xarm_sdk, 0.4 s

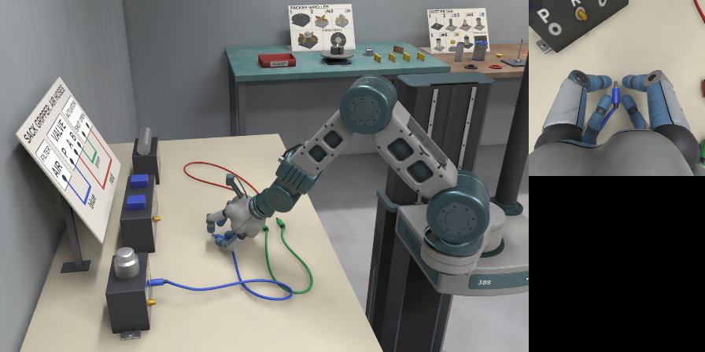R -145 -562 29, -51 -54 -67, -19 83 -53, 32, tips 0 -25 158, 26 0 158, 0 26 157, -26 0 157. Base. Camera 970 -612 747, -88 13 -45, 15 99 0
arm.set_servo_cartesian([-145.2, -562.1, 28.8, -141.9, -31.6, 170.3])
arm.set_gripper_position(168)
arm.move_thumb(0.0, -25.2, 157.7)
arm.move_index(25.7, 0.0, 157.8)
arm.move_middle(0.0, 25.6, 157.4)
arm.move_ring(-25.6, 0.0, 157.4)
base.move(0.0, 0.0, 0.0)

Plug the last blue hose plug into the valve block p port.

arm.set_servo_cartesian([-145.3, -562.2, 23.7, -141.8, -31.5, 170.3])
arm.set_gripper_position(95)
arm.move_thumb(0.0, -16.6, 157.7)
arm.move_index(15.4, 0.0, 157.9)
arm.move_middle(0.0, 22.4, 158.1)
arm.move_ring(-22.5, 0.0, 158.1)
